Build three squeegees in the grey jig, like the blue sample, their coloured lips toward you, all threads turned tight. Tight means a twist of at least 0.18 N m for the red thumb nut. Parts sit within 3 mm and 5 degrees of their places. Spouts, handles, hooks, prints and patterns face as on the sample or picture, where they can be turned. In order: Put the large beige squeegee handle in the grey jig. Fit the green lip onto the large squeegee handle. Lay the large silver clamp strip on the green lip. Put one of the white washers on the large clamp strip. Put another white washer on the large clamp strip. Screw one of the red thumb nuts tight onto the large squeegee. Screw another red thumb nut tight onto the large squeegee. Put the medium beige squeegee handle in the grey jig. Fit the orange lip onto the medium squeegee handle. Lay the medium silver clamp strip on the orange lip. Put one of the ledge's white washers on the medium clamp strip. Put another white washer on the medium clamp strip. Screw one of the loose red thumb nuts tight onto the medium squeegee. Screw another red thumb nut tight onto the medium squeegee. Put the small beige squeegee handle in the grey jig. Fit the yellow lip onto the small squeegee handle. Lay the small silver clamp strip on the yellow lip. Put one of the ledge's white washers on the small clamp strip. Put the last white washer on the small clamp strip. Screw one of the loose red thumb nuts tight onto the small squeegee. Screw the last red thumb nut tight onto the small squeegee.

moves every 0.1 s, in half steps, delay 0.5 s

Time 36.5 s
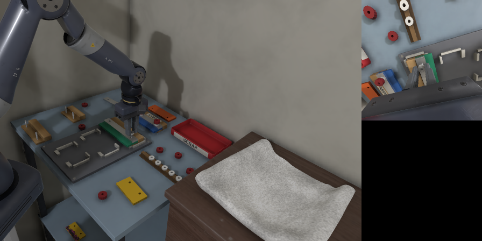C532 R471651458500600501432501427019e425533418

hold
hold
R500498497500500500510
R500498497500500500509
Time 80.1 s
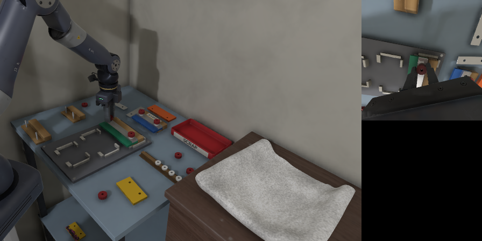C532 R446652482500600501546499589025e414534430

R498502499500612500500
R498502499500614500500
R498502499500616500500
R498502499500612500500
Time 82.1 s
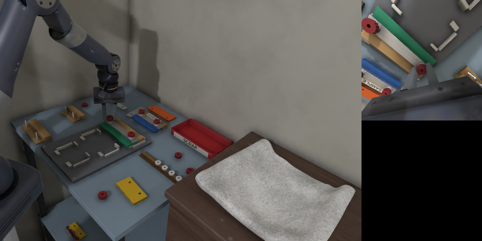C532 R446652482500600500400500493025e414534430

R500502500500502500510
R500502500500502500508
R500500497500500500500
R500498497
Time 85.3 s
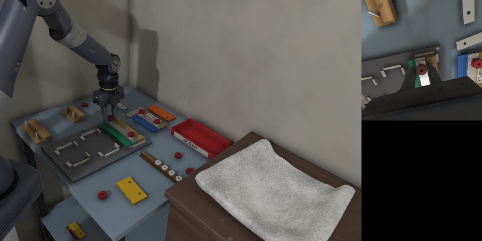C532 R446652482500600500546500589033e414534430

R498498499500570500500
R498498499500598500500
R501498498500612500500
R501498498500618500500
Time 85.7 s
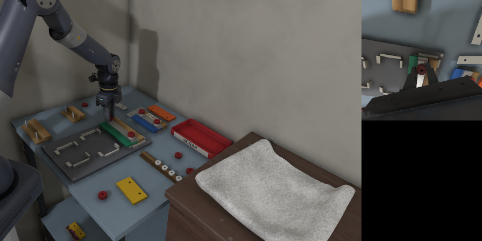C532 R446652482500600500529500596025e414534430

R501498498500618500500
R500498500500618500500
R500498500500620500500
R500498500501618498500
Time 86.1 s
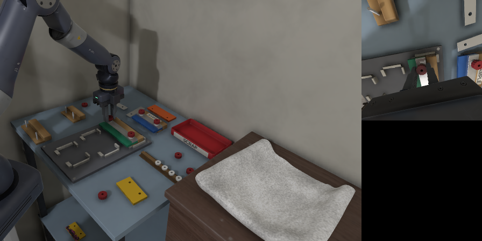C532 R446653482500600500576500565025e414534430

R501498498501618498500
R501498498500620500500
R501498498500620500500
R500498500500618500500
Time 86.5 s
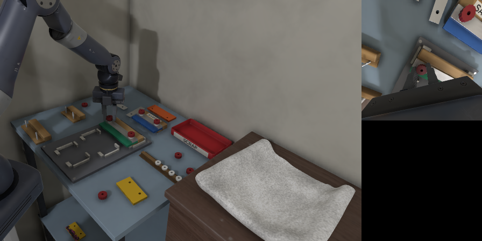C532 R446653482500600500598500482025e414534430

R500498500500620500500
R500498500500620500500
R500498500500620500500
R500498497501622498500
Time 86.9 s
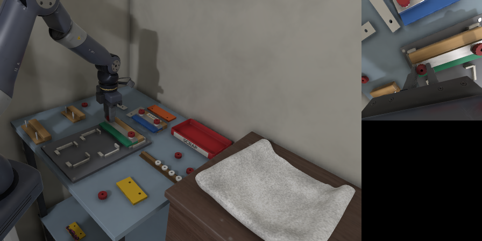C532 R446653482500600500549501413025e414534430

R500498497501622498500
R500498500500620500500
R500498500500616500500
R498498499500606500500
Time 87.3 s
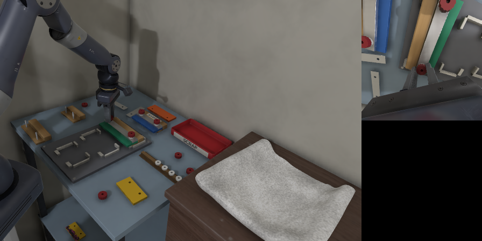C532 R446653482500600500464500407025e414535430

R498498499500588500500
R500498497500552500500
R500498497500518500500
hold
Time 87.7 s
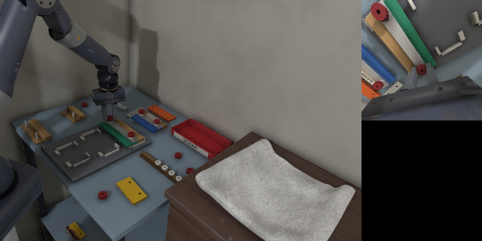C532 R446653482500600500405500470025e414534430

hold
R500498500500500500510
R500498500500500500508
hold
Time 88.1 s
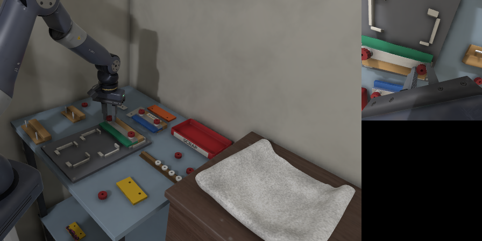C532 R446653482500600501402500522025e414534430

hold
R500498497500476500500
R500498497500434500500
R500500497500402500500
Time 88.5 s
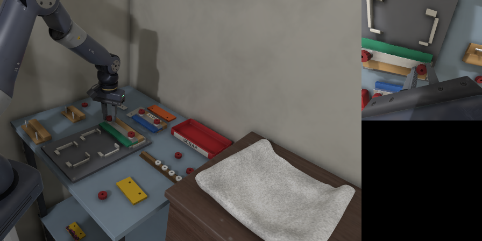C532 R446652482500600501402500522034e414534430

R498500499500386500500
R500500500500382500500
R501498498500382500500
R501498498500380500500
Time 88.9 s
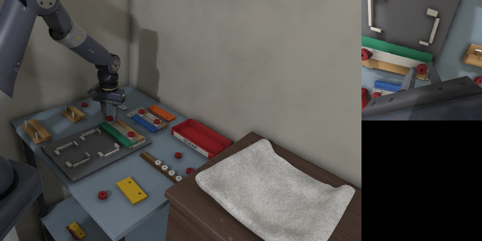C532 R446652482500600500400500509033e414534430

R498500499500380500500
R498500499500380500500
R500500497500382500500
R501498498500382500500
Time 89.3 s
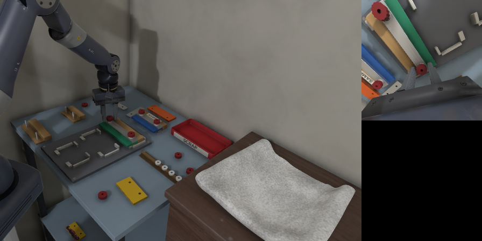C532 R446653482500600500427501432033e414534430

R500498500500382500500
R500498500500382500500
R498500499500380500500
R500500497500382500500
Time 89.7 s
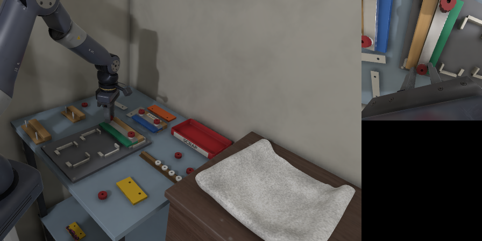C532 R446653482500600501507501400033e414534430

R500500497500380500500
R501498498500382500500
R500498500500382500500
R498498499500382500500
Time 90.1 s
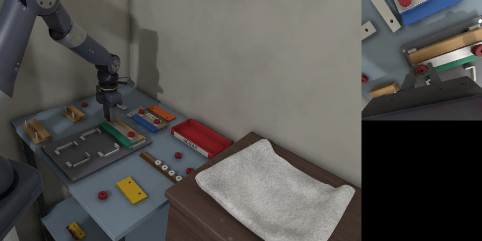C532 R446653482500600501582500443033e414534430

R498500499500378500500
R500500497500382500500
R501500498500386500500
R501498498501416498467
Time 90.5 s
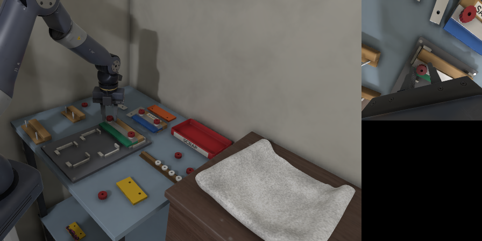C532 R446653482500600501596500527033e414534430

R498498499501462498500
R498498499500490500500
hold
hold
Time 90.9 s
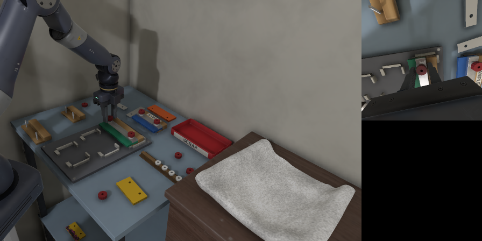C532 R446653482500600500540500592033e414535430

hold
R498500499500520500500
R498500499500554500500
R500500500500586500500
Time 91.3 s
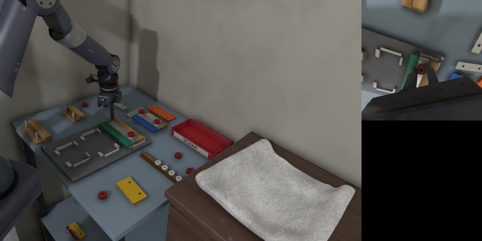C532 R446653482500600501513499599025e414534430

R500500500500606500500
R500498500500614500500
R500498500500618500500
R500498500500620500500
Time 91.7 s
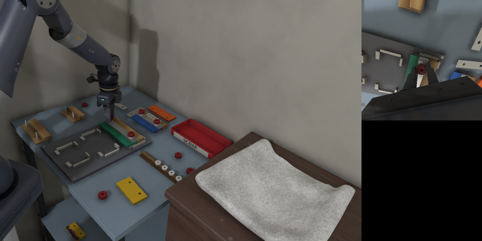C532 R446653482500600501531499595024e414534430

R500498500500618500500
R500498500500618500500
R500498500500620500500
R501498498500618500500
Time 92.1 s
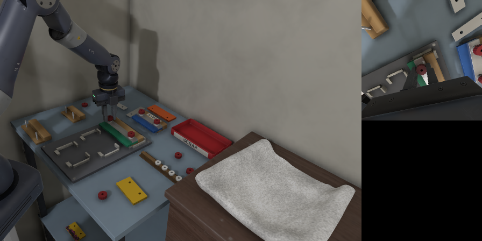C532 R446653482500600500591500541024e414534430

R501498498501620498500
R501498498501618498500
R500498500500618500500
R501498498500620500500
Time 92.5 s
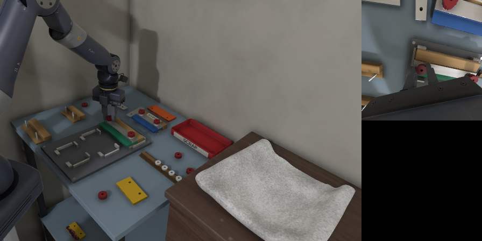C532 R446653482500600500590500456024e414535430

R501498498501620498500
R501498498501618498500
R500498500500618500500
R500498500500618500500
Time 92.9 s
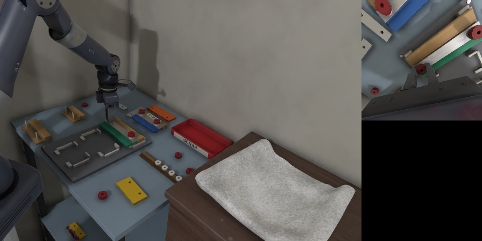C532 R446653482500600500522500403024e414535430

R500498500500620500500
R500498497500612500500
R500498497500598500500
R500498497500572500500
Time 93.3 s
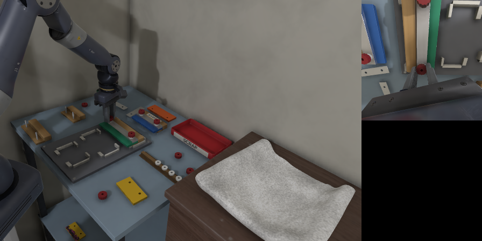C532 R446653482500600500439500421024e414535430

R498498499500534500500
hold
hold
hold
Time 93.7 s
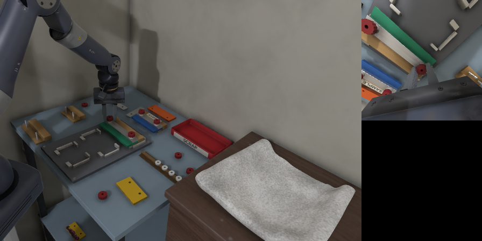C532 R446653482500600501400500491024e414534430

hold
hold
R498496499
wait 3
R500498497500500500510
R500498497500500500509
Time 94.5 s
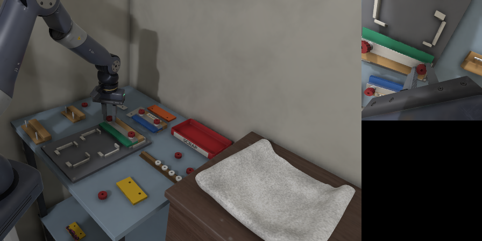C532 R446653482500600501400500506024e414534430

hold
hold
R500498500500476500500
R500498500500434500500
R498500499501402498500
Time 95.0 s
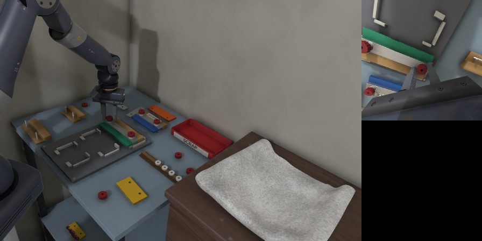C532 R446653482500600501400499506034e414534430

R500500497501388498500
R501500498500384500500
R500498500500380500500
R498500499500380500500
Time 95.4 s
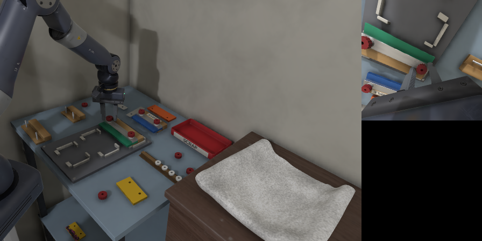C532 R446652482500600501401500483033e414534430

R500500497500380500500
R501500498500382500500
R500498500500380500500
R498498499500380500500
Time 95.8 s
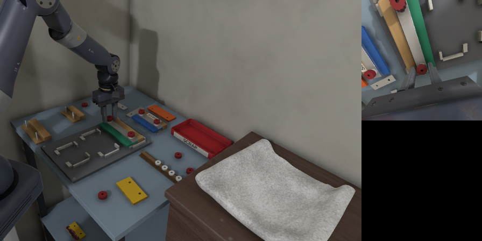C532 R446653482500600501448501415033e414534430

R498498499500380500500
R500500497500384500500
R501500498500380500500
R501500498500382500500
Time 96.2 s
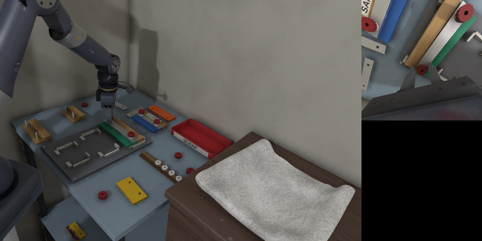C532 R446653482500600501534501406033e414534430

R498498499500382500500
R498498499500380500500
R498498499500378500500
R501500498500382500500
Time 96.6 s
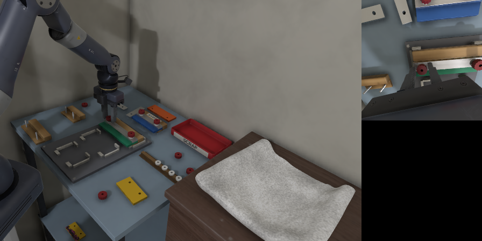C532 R446653482500600500594500467033e414534430

R501500498500380500500
R501498498500382500500
R498498499500390500500
R498498499500418500466
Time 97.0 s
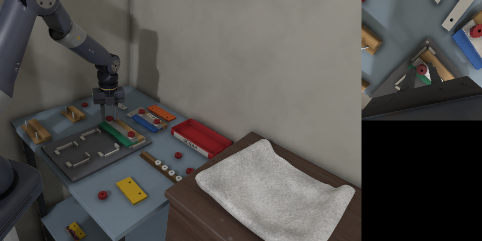C532 R446653482500600500585500552033e414534430

R498500499500460500500
hold
hold
hold
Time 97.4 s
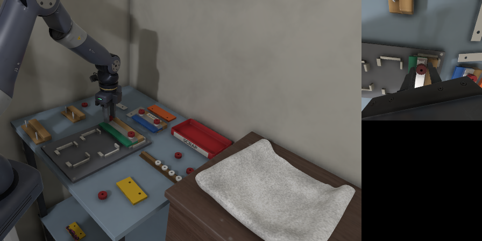C532 R446653482500600500515500599033e414534430

hold
R500500500502520501500
R500500500503554500500
R500500500501586498500
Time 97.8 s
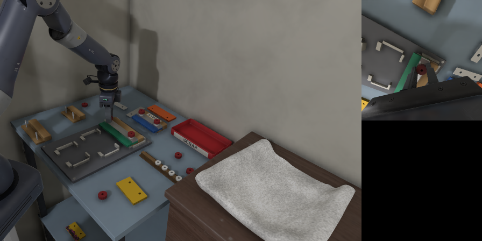C532 R446653482500600500497500600024e414534430

R500500500500606500500
R500500500500616500500
R501500498500616500500
R501500498501620498500
R500498500501620498500
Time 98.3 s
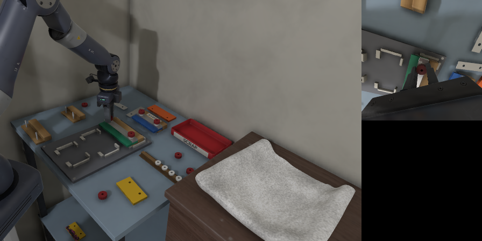C532 R446653482500600500533500595024e414534430

R498498499500618500500
R498498499500618500500
R498498499500618500500
R500498497500618500500
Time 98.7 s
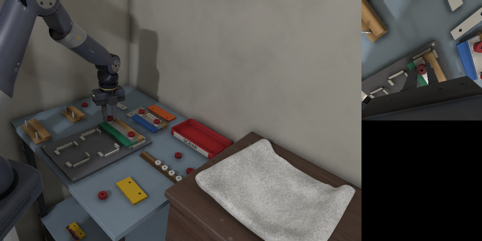C532 R446653482500600500594500535024e414534430

R498498499500620500500
R498498499500618500500
R500498500500620500500
R500498500500620500500
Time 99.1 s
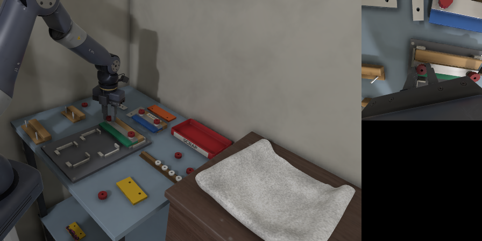C532 R446653482500600501587500450024e414534430

R500498500500618500500
R498498499500618500500
R498498499500620500500
R498498499500620500500
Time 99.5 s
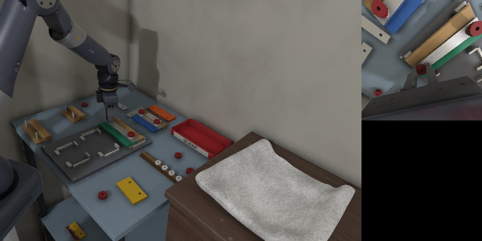C532 R446653482500600501515501401024e414534430

R500498497500612500500
R500498497500600500500
R500498497500574500500
R498498499500534500500
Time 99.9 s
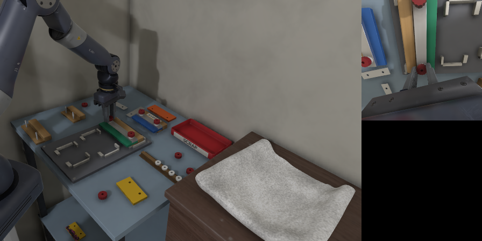C532 R446653482500600501434501425024e414534430

hold
hold
R498498499500526500500
R498498499500554500500
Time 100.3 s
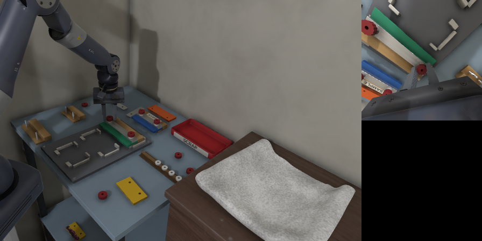C532 R446653482500600501401500486025e414534430

R500498497500566500500
R500500497500562500500
R500500497500540500500
hold
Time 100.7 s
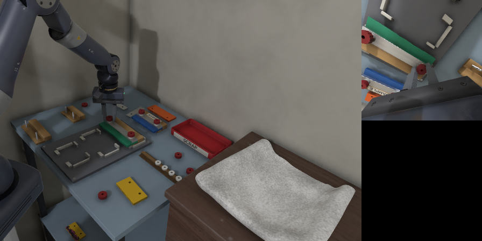C532 R446653482500600501400500492025e414534430

hold
hold
hold
hold
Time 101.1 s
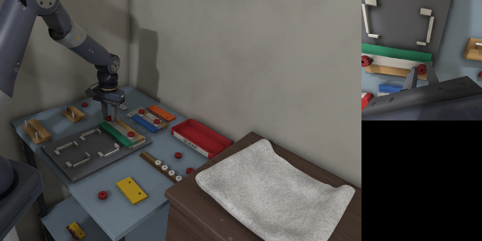C532 R446653482500600500407500536025e414534430

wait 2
R501500498500500500510
R501500498500500500509
hold
R498500499
R498500499500478500500
R498500499500440500500
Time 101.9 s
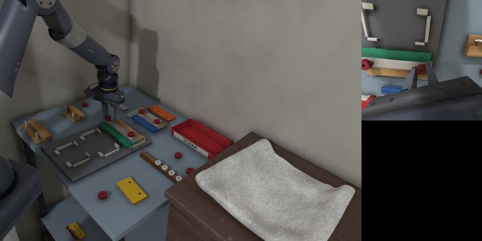C532 R446653482500600500407500537029e414534430

R500500500500412500500
R501500498500400500500
R500498497500396500500
R500498497500398500500
